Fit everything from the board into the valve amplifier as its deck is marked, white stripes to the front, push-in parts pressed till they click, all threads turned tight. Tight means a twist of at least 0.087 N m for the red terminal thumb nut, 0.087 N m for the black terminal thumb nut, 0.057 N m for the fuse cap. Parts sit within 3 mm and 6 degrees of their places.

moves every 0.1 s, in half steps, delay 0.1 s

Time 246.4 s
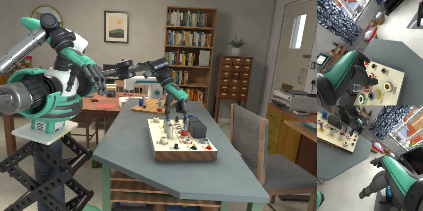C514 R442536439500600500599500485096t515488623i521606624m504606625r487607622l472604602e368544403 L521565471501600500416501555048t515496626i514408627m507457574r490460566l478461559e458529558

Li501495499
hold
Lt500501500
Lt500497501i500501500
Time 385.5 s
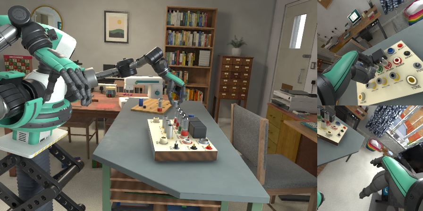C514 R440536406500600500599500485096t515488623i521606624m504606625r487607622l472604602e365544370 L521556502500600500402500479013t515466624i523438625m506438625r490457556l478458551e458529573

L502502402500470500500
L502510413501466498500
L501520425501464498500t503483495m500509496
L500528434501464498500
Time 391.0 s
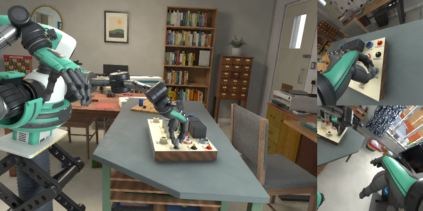C514 R440536405500600500599500485096t515488623i521606624m504606625r487607622l472604602e365544370 L522586467500600500425500434013t515467624i523438625m506438624r490457556l478458551e457541522

hold
L500500500
hold
hold
Lt503482494m499508497
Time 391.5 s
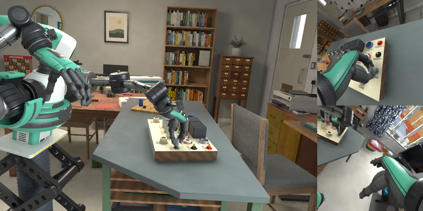C514 R440536406500600500599500485096t515488623i521606624m504606625r487607622l472604602e365544370 L522586467500600500425500434014t515467624i523438625m506438625r490457556l478458551e457541522

L500500500500512500500
L501500503500546500500
L503500503498578499500
L504500506497598501500e529498612
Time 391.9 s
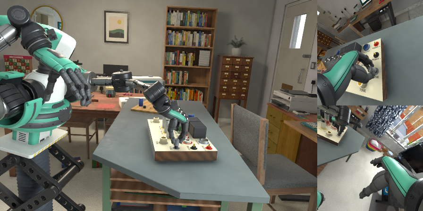C514 R439536405500600500599500485096t515488623i521606624m504606625r487607622l472604602e365544370 L522586467500600500412500453013t515467624i523438625m505438625r490457556l478458551e459540528

L505500504497610501500
L503500503498616499500e512514601
L504498501498618499500
L504498501498612499500
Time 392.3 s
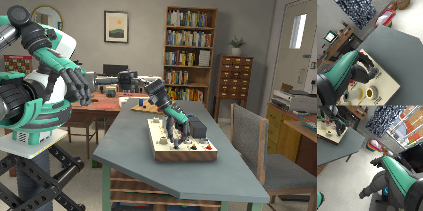C514 R439536406500600500599500485096t515488623i521606624m504606625r487607622l472604602e365544370 L522586467500600501405499531013t516467624i523438625m505439624r490457556l478458551e463542550

L504498501496604499500e500530528
L504498500496600499500
L504496500496600499500t500482493m501506497
L504498500496596500500t500485495i499507498m501505498
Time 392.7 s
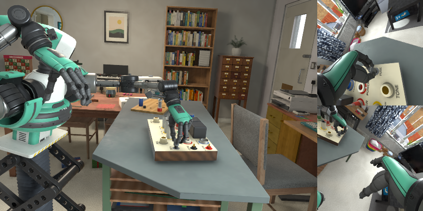C514 R439536406500600500599500485096t515488623i521606624m504606625r487607622l472604602e365544370 L522586467500600501453499588013t516467624i523438625m505439624r490457556l478458551e463548556

L503498497497570501500t500494498i500503499m500502499
L501498498498540499500t500501500i500499500m499500500
L501496498498520499500t500501500m499499500
Lt500501500i500498500m499498500
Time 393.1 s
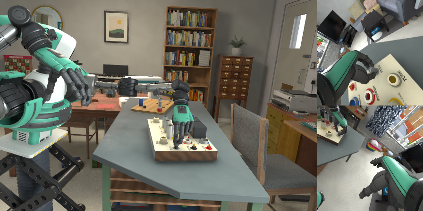C514 R440536405500600500599500485096t515488623i521606624m504606625r487607622l472604602e365544370 L523586467500600500495500600016t517469624i524437625m506438625r490457556l478458551e463551547

L500498500500496500500t499501500i500498500m500497500
L500500500500482500500t499502500i500497500
L500500500502450501500i500499500e503494548
L499500502502420501500
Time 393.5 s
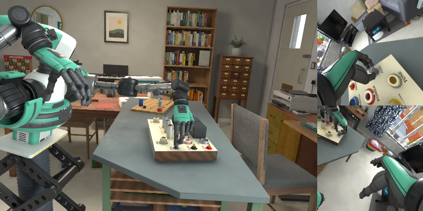C514 R440536405500600500599500485096t515488623i521606624m504606625r487607622l472604602e365544370 L523586467500600500487500599022t516472625i524434625m505436625r490457556l478458551e463551547

L497500501500406500500
L497500501500402500500t500501500m500499500r500502504l500501503
L498500499499398502500t499501500i500499500r500501503e499482497
L499500497499392502500m501498501r500502507l501502506
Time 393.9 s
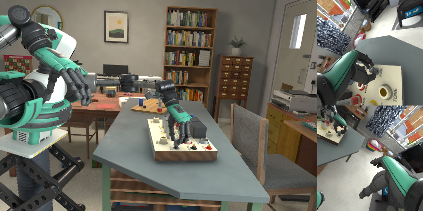C514 R440536406500600500599500485096t515488623i521606624m504606625r487607622l472604602e365544370 L523586468500600501427500568023t516472625i524435625m505435625r490458558l478459552e463546557

L499500497502384501500r500500504l500501503
L500500500502380501500r500500504l500500503
L499500497502380501500t500496500i500502500m500503500r500501504l500501503e487484392
L499500497502386501500t500494500i500504500m500506500l501501503
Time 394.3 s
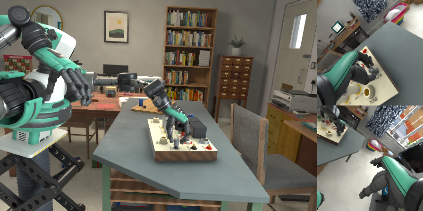C514 R440536406500600500599500485096t515488623i521606624m504606625r487607622l472604602e365544370 L523586467500600499400500491024t515473625i524434625m506433626r490459563l478460557e463543546

L498500499504396501500t500499500
L496500500504430501500i500504501m500505500
L496500500502470501500i500504500
Lt500495499i500500499m500502499
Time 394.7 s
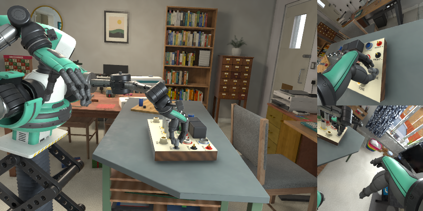C514 R440536405500600500599500485096t515488623i521606624m504606625r487607622l472604602e365544370 L523586467501600500424500435018t515472625i524438626m506439626r490460566l479461559e458542524

Lt501490498i499501499m500504498r500500498l500500499
Lt501488497i499502499m500505497r500500497l501500497
Lr500500497
L499500502500516500500t501487496i499505498m499507497r500500497l501499497
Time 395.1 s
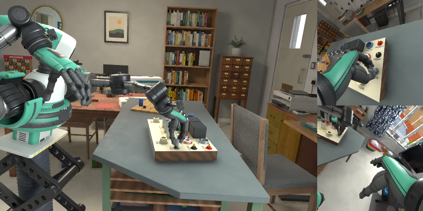C514 R440536405500600500599500485096t515488623i521606624m504606625r487607622l472604602e365544370 L522586467500600500425500434015t515469624i523439625m507439625r490460564l479461557e457542522

L501500503500554500500m499508497r500500497l501500497e526494570
L501500503497588501500t500487496r500500497l500500498
L501498503497606501500t500485496i500505499m500508497r500500497l500500498
L501498503498614499500t500483494i500506498r500500497l500500498e517508610
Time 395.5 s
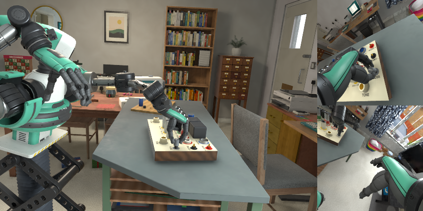C514 R440536405500600500599500485096t515488623i521606624m504606625r487607622l472604602e365544370 L522586467500600500403500474014t516469624i523439624m506440625r490460560l479461554e461542535

L501498503498618499500t500481494i499507498m500509496l500499498
L501498503498618499500r500499498
L502496501498610499500l500499499
L502496501498602499500l500499499e500524517
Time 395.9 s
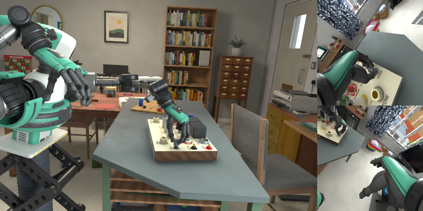C514 R440536405500600500599500485096t515488623i521606624m504606625r487607622l472604602e365544370 L522586467500600501417499556014t516468624i523439625m507440625r491460558l479460552e464546555

L504496501496598500500i499508498r499499499
L504496501496598500500
L503496499496590499500t500488496i499505498m499507497
L503496499498562499500t500497499i499501499m500502499r501500500
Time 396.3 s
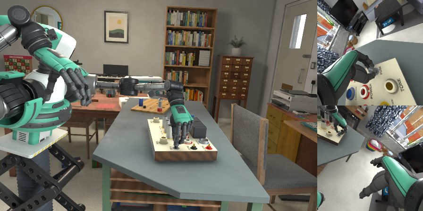C514 R440536405500600500599500485096t515488623i521606624m504606625r487607622l472604602e365544370 L523586467500600501474499597014t516468624i524439625m507440625r490459557l478459551e464551553

L503496499498534499500t500501500i500499500m500499500
L502496501500516500500t499501500i500499500m500498500
Lt499501500i500498500m500498500
L500498500500492500500t499502500i500498500m500497500
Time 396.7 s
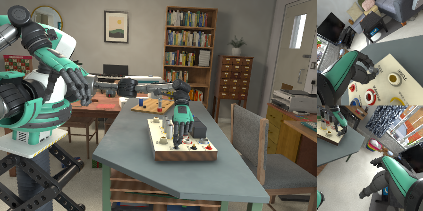C514 R440536406500600500599500485096t515488623i521606624m504606625r487607622l472604602e365544370 L523586467500600500497500600018t517470624i524437625m506438626r491459557l479459551e463551545

L500500500500472500500t499503500i500497500m500497500
L499500502500440500500i500499500e506496556
L499500502500414500500m500497500r499501504l500501503
L497500501499404502500i500499500m500498500
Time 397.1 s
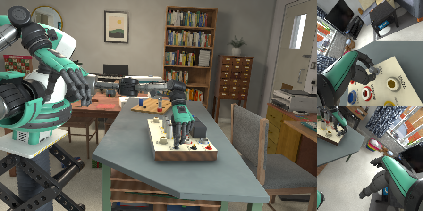C514 R440537405500600500599500485096t515488623i521606624m504606625r487607622l472604602e365544370 L523586467501600501467499594023t516473625i524434625m506435626r491459557l479459551e464551551

L496500499499402502500l501502504e499490514
L498500499502398501500r500500505l500501505
L499500497502390501500
L499500497500382500500
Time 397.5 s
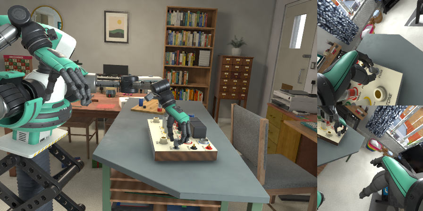C514 R440536406500600500599500485096t515488623i521606624m504606625r487607622l472604602e365544370 L523586467500600500412500548025t516473624i524434625m506433626r490460563l479461557e464548556

L499500497500380500500r500500502l501500502
L498500499502382501500t499495500i500504500m500506500
L498500499504388501500
L496500499504402501500t500499500i500504500m500506500
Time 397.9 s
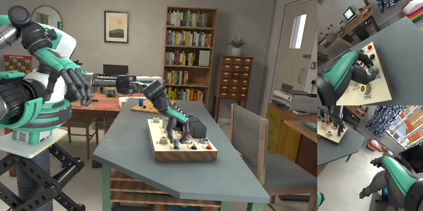C514 R440536406500600500599500485096t515488623i521606624m504606625r487607622l472604602e365544370 L523586467500600499406500465021t515472625i524435625m506436626r490460566l479461560e462545539

L496500500502442501500i500505500m500504499
Lt501496499i499500500m500501499
Lt501489497i499502499m500505498r500500499l500500499
L497500501501500503500t501483495i499504498m499507497r500500497l500500497
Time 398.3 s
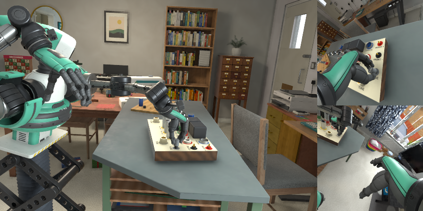C514 R440536405500600500599500485096t515488623i521606624m504606625r487607622l472604602e365544370 L523586467501600500424500435017t515471624i523439625m507439625r490460566l479461560e457545523

Lt501485496i500505498
Lt500487496i500505498r500500497l501500497
L499500502500508500500r500500497l501499497
L501500503498546499500r500500497
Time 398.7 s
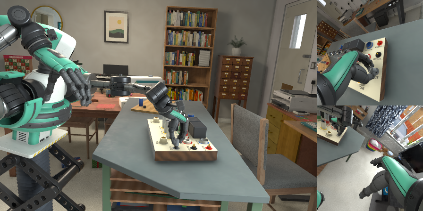C514 R440536405500600500599500485096t515488623i521606624m504606625r487607622l472604602e365544370 L522586467500600500424500435014t516468624i524439625m506439625r490460562l479461556e457545522

L502498501498582499500r500500497l500500498e533500601
L501498503498604499500t500486496i499505499m500507497r500500497l500500498
L501498503500614500500t500484495i499506498m500508496l500500498
L501498503497618501500t501482494i499507498m500509496r500499498l500499498e511516599
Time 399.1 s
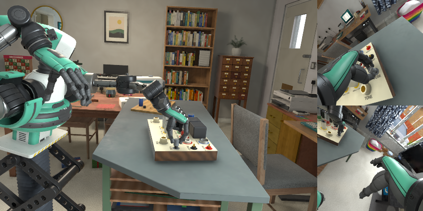C514 R440536406500600500599500485096t515488623i521606624m504606625r487607622l472604602e365544370 L522586467500600500400500490014t515469624i524439625m506440625r491460559l479460553e462545540

L501498503497618501500t501481494
L501498503498614499500l500499499
L502496501496608499500t500482494i498508497r499499499l500499499
L502496501496604500500
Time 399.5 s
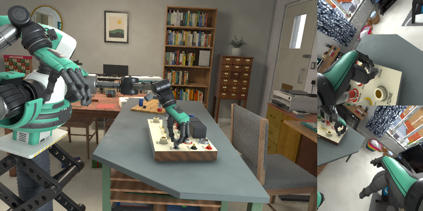C514 R440536406500600500599500485096t515488623i521606624m504606625r487607622l472604602e365544370 L522586467500600501427499568013t516468624i524439625m506440625r491459557l479459551e464550556

L502496501496602499500
L503496499496592499500t499488496i499506498m500506497
L503496499496564499500t500497500i500501500m500501500
L503496499498536499500t500501500i500499500m500499500
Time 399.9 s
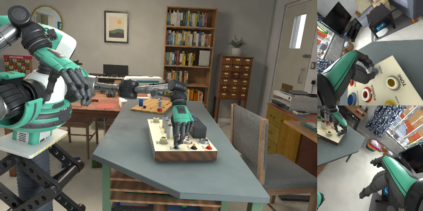C514 R440536405500600500599500485096t515488623i521606624m504606625r487607622l472604602e365544370 L523586467500600500486500599014t516468624i524439625m506440625r490459556l478459551e464554550

L502496501500516500500t500501500i500498500m500498500
Lt499501500i500498500m500498500
L500498500499492502500t499502500i500498500m500497500e501494509
L500498500500474500500i500498500
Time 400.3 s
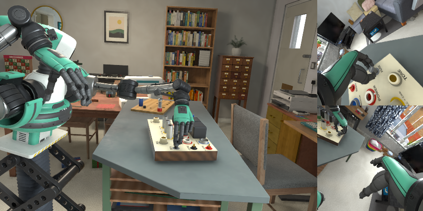C514 R440536405500600500599500485096t515488623i521606624m504606625r487607622l472604602e365544370 L523586467500600500496500600019t516470624i524436625m506437625r490459556l478459551e463553545

L499498502502440501500i500499500
L497502501502414501500m500498500r500500503l500501503
L497500501500404500500t499501500r500501504
L498500499500402500500i500499500l501502504
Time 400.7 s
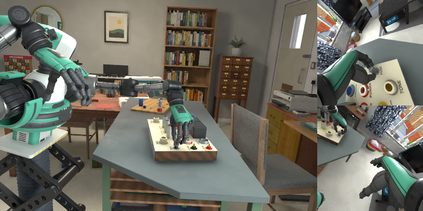C514 R440536406500600500599500485096t515488623i521606624m504606625r487607622l472604602e365544370 L523586467500600501451499587022t516472624i524435625m506434625r490459558l478459553e464552554

L499500497500396500500r500501505l501501504
L499500497500388500500l500500503
L498498499500384500500r500500504l500500503
L498500499502382501500
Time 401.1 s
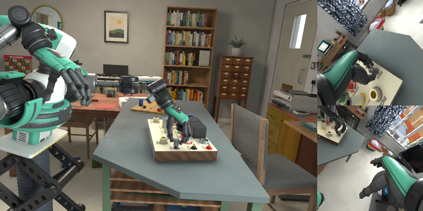C514 R440536406500600500599500485096t515488623i521606624m504606625r487607622l472604602e365544370 L523586467500600500404500527024t515473624i524434625m506434625r490460564l478460557e464548553

L499500497502382501500t500494500i500504500m500505500r500500502l501501502
L497502497502388501500e473478378
L496500499502402501500t500499500m500505500
L497498501502442501500i500504501m500504500
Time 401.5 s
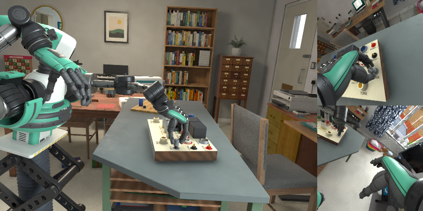C514 R440536405500600500599500485096t515488623i521606624m504606625r487607622l472604602e365544370 L523586467501600499415500448018t514470625i524437625m506438626r490460566l479461559e461545532

L497500501501480503500i500504500m500501499
Lt501494499i499500500m500503499
Lt501489498i499501499m500505498r500499498l500499498
L498500499500510500500t501484495i499504498m500507497r500500497l500500497
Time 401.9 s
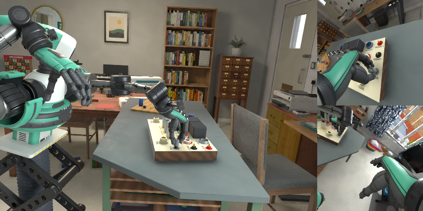C514 R440536406500600500599500485096t515488623i521606624m504606625r487607622l472604602e365544370 L523586467500600500424500434016t515470625i524439625m506439625r490460566l479461559e457544523

L500500500500546500500i499506498r500500497l501500497e523492561
L501498503500582500500t501486496i499507498m499509497r500500497l501499497
L502498505498604499500t502484495i499508497m499510496r500500497l501499498
L501498503498614499500t501482494m499510496r500500497l500500498e518510612
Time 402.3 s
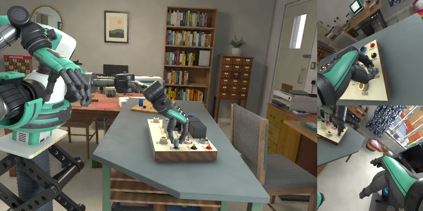C514 R440536405500600500599500485096t515488623i521606624m504606625r487607622l472604602e365544370 L522586467500600500405500470014t515469624i523439625m506440625r490460562l479460555e461543534

L499498502498618499500t501479493i499508497r500500497l500500498
L501496503497618501500m500509496l500500498
L502496501497612501500t500480493r500499497l500499498e499524551
L502496501496604499500
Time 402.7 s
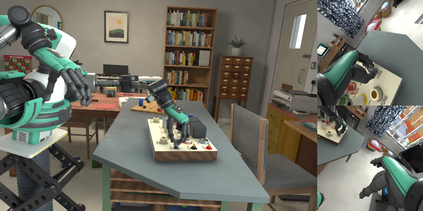C514 R440536405500600500599500485096t515488623i521606624m504606625r487607622l472604602e365544370 L522586467499600501415499552013t516468624i524439625m506440625r490460559l479460553e464547554

L502496501496600499500
L502496501496598499500r500499499l500499499
L502494501496594499500t499485496i499507498m500508497
L503496499497568501500t500495499i500502499m500503499
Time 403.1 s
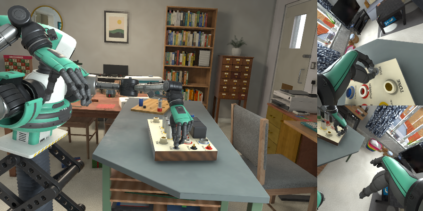C514 R440536405500600500599500485096t515488623i521606624m504606625r487607622l472604602e365544370 L523586467500600501471499596013t516468624i524439625m506440625r490459557l478459551e464552554

L503496499497538501500t500501500i500499500m500499500r500501500l500501501
L500496500498518499500
Lt499501500i500498500m500498500
L500498500500494500500t499501500i500498500m500498500
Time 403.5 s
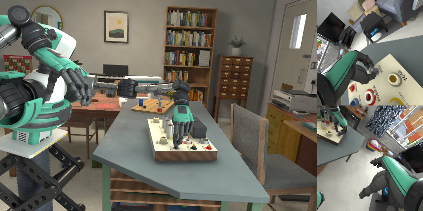C514 R440536406500600500599500485096t515488623i521606624m504606625r487607622l472604602e365544370 L523586467500600500497500600017t517470625i524438625m506438626r490459557l478460552e463552545

L500498500500480500500t499503500i500497500m500497500
L501500503502448501500t500503499i500498500e502496550
L499500502502418501500t500502500m500497500r500500501
L497500501500404500500r500501503l500500503
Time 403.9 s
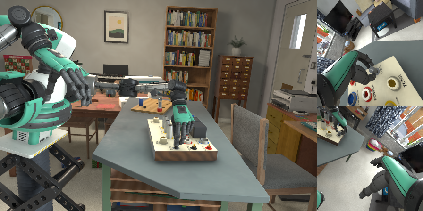C514 R440536405500600500599500485096t515488623i521606624m504606625r487607622l472604602e365544370 L523586467500600501470499595023t516473624i524435625m506435626r490460557l478460552e464552550

L496500500499402502500t499500500i499499500r500499505l501501503
L498500499499398502500r500500504
L499500497500390500500l501502503
L499500497502384501500r500500502
